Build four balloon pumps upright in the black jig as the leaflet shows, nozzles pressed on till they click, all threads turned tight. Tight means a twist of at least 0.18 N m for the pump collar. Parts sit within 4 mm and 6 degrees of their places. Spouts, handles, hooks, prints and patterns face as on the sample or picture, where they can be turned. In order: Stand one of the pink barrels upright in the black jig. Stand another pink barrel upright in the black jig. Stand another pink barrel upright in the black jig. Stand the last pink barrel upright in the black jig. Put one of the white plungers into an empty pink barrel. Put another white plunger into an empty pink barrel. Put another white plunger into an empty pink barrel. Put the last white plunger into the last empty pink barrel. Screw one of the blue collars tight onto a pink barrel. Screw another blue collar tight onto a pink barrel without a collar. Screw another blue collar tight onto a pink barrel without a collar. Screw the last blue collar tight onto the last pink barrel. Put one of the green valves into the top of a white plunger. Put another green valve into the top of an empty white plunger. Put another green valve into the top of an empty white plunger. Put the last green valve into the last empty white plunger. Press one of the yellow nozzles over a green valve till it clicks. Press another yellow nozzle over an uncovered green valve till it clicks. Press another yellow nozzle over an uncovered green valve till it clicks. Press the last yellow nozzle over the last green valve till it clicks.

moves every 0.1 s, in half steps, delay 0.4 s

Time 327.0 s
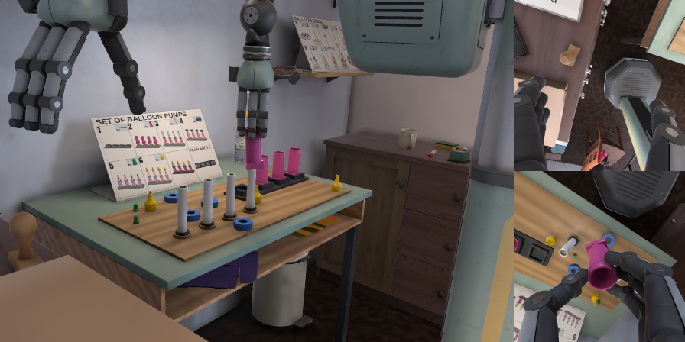C515 R500543496500600498496498400030t500479644i523515644m500526647r477515644e535441551 L454520378500600500547500588126t500576645i523426647m500426647r477426647e472437309

R483514591500464500500e531516514
R481524588500466500500e519522511
R478538582500468500500
R479552575501470502500
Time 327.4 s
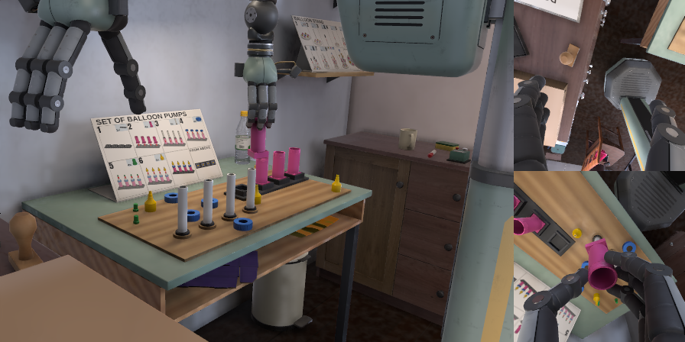C515 R500542519501600498529497404030t500479644i523515644m500526647r477515644e555441560 L454520379500600500547500588126t500576645i523426647m500426647r477426647e472437309

R483568560501476502500
R487576542501482502500
R493572526501488502500
R497558513
